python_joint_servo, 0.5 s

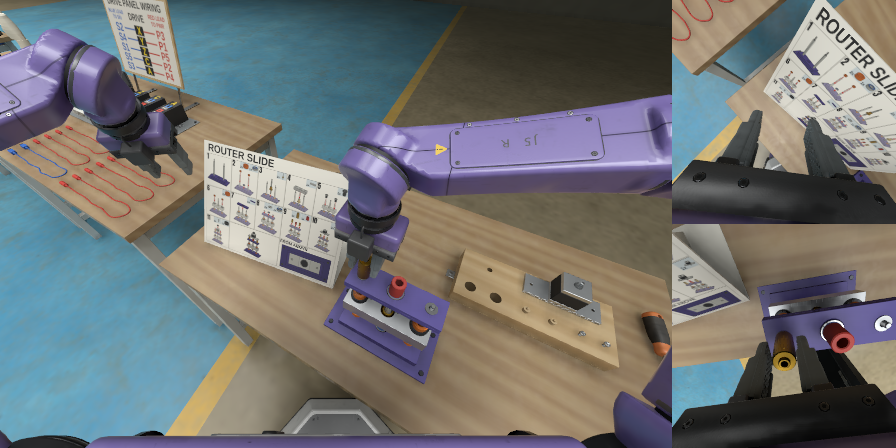R joints 137 29 66 119 101 89 78, 363 -51 249, 0 0 -100, -48 -88 0, 31. L joints 148 57 46 101 77 94 16, 545 331 315, 34 6 -94, 18 -98 0, 51. Torso joints 685. Base. Head 0 50. Camera 127 0 637, 64 0 -77, 0 -100 0
right.servo_j([2.397, 0.503, 1.157, 2.071, 1.771, 1.557, 1.359])
right.gripper.move(0.031)
left.servo_j([2.579, 0.992, 0.806, 1.758, 1.338, 1.640, 0.277])
left.gripper.move(0.051)
torso.move(0.685)
base.move(0.000, 0.000, 0.000)
head.move(-0.001, 0.872)

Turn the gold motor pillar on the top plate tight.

right.servo_j([2.349, 0.516, 1.199, 2.069, 1.720, 1.598, 0.099])
